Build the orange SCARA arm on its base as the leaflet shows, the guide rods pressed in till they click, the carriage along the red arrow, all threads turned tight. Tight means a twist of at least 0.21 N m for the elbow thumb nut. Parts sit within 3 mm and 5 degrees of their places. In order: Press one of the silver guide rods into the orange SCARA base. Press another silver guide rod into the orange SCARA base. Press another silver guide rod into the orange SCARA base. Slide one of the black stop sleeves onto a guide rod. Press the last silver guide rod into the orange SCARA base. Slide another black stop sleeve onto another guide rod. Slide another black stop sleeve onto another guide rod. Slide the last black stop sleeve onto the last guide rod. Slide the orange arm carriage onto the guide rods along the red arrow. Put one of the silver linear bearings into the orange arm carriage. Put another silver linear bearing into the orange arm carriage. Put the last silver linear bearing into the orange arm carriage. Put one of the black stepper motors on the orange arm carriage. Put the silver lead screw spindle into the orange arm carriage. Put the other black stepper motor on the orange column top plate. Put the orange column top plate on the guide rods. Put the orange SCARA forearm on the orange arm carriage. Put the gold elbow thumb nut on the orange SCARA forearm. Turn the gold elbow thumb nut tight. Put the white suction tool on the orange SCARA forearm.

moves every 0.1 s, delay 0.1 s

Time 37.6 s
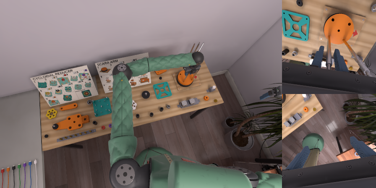C570 R682717323500600500600500492110e733667207 L589782397500600500597500526028e468713360

R500500496e503512504
R500500496e503511504
R500500497501500501500e502511505
R500500497e503513503
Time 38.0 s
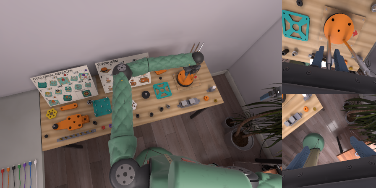C570 R682717322499600500600501492110e734668206 L589782397500600500597500526028e468713360

R500501497500501501500e503514506
R500501497500501501500e504517505
R500502497500500501500e504519506
R500502497500499501500e504519506
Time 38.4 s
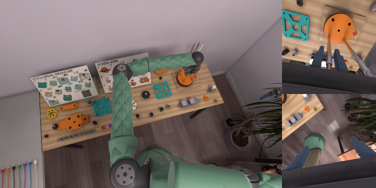C570 R683718322496600500600504491110e734670205 L589782397500600500597500526028e468713360

R500502497500500502500e504520506
R499502497501500502500e503521507
R499502498e504522507
R498502498501499501500e504523508
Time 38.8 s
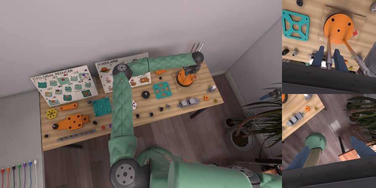C570 R683720321494600501599506491110e734673204 L589783397500600500597500526028e468713360

R498502498500500502500e504522508
R498502498500500502500e504523507
R498503499e504522508
R497503500501499501500e503521510
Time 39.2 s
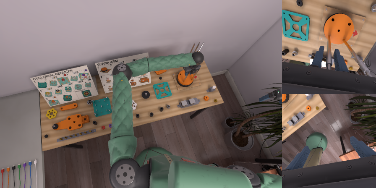C570 R683722321491600501599509492110e735677204 L589783397500600500597500526028e468713360

R496503500501499502500e503520509
R496502500500499502500e503519510
R495502500500499502500e503519511
R495504501500498502500e503519511
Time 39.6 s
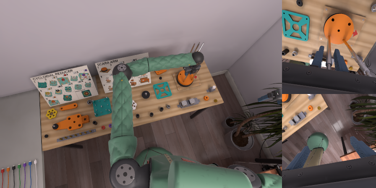C570 R682723322489599501599511493110e736681205 L589782397500600500596500526028e468713360

R495502502e503518511
R494503502501499501500e502516513
R493503502501498502500e502516512
R493502502e503516512
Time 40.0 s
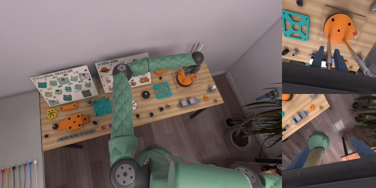C570 R680726323487599502599514495110e736686206 L589782397500600500597500526028e468713360

R493502502500498501500e502515513
R493501503500498501500e501512515
R492502503500498502500e502511514
R491501504501498502500e502511514
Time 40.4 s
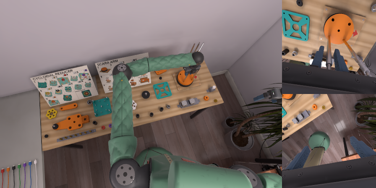C570 R677727325484599501599516498110e736689209 L589782397500600500597500526028e468713360

R491500504501497501500e501511515
R491500504
R491501504500497501500
R491500504500497501500
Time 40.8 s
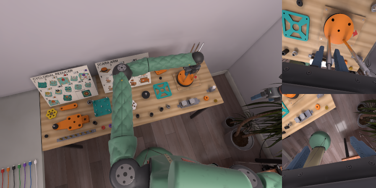C570 R674728327483598502598517502110e737692213 L589782397500600500596500526028e468713360

R491500504501497501500e500508516
R490499505501497500500e500505516 Le508502501
R490499505500497500500e500504517 Le508502501
R490498505500497500500e500505519
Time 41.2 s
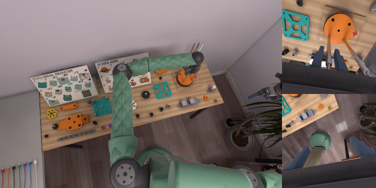C570 R671729329481598501598518506110e737693217 L589782397500600500597500526028e468713360

R489498506500497500500e500504519 Le508503501
R490497506501497499500e500501518 Le508503501
R491497505501497499500e498501516
R491496504500497499500e499498517 Le507503501
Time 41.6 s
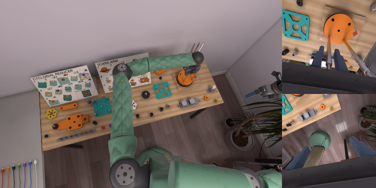C570 R667729332482598501598518510110e737693222 L589783397500600500597500526028e468713360

R491496504500497499500e499497517
R491494504500497499500e499495516
R491494504500497499500e498494516
R493497503500497499500e499496513
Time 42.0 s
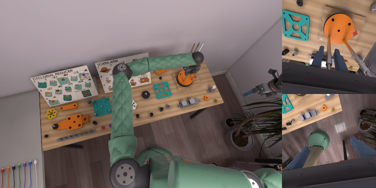C570 R664727334483599500598517514110e736691226 L589782397500600500596500526028e468712360

R493496503501498498500e498495514
R493495503501498498500e498493514
R494495503500498498500e498491514
R495495502500498498500e498491513
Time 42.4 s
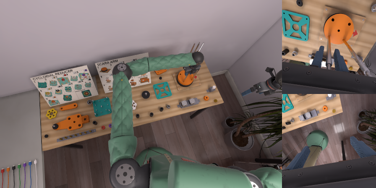C570 R662726336485599500597514518110e736689230 L589782397500600500597500526028e468712360

R495494502500498498500e498492513
R495494502500498498500e498492513
R496495502500498498500e499491510
R497495501500498498500e499492509
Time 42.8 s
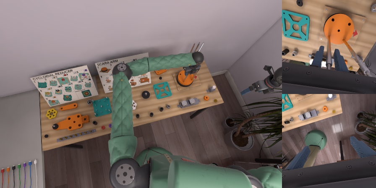C570 R660725337488599500597512521110e735685232 L589782397500600500596500526028e468712360

R497494501500498498500e498490510
R497494501e498489509
R498493501501499498500e498490508
R498494500501499498500e497490509
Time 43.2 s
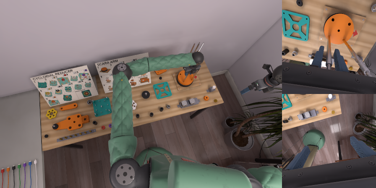C570 R660723338491600500597509523110e735681234 L589782397500600500597500526028e468712360

R498495500500499498500e498490508
R499495500500499498500e498489507
R499495500500499498500e497490509
R499494499500499498500e498491507
